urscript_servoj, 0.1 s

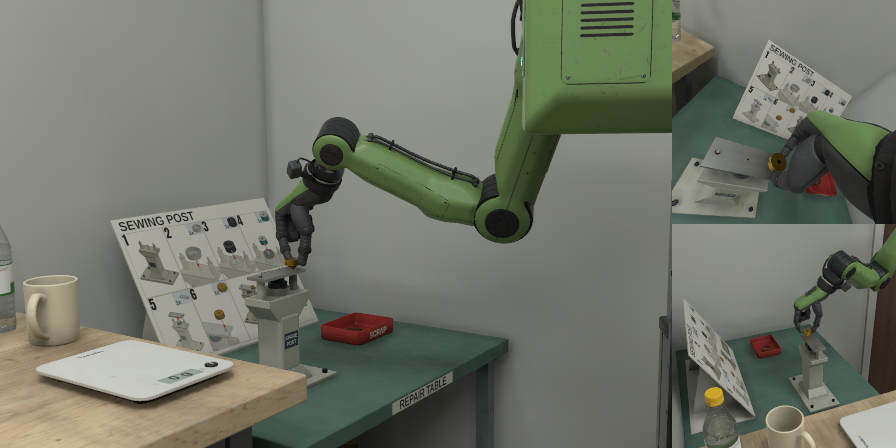R joints 9 26 110 -92 46, 498 -348 997, 0 0 -100, 72 -69 0, 14, tips 15 27 124, 15 68 125, 7 45 63, -10 43 56. Torso joints 840. Base. Camera 161 1093 1265, 18 -97 -14, -98 -18 -2
servoj([0.1609, 0.4505, 1.9209, -1.6121, 0.7949])
rq_move(218)
set_thumb([0.015, 0.027, 0.124])
set_index([0.015, 0.068, 0.125])
set_middle([0.007, 0.045, 0.063])
set_ring([-0.010, 0.043, 0.056])
set_torso([0.840])
set_base([0.000, 0.000, 0.0000])

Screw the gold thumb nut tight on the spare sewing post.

servoj([0.1751, 0.4770, 1.8845, -1.6204, 0.8512])
rq_move(219)
set_thumb([0.015, 0.028, 0.124])
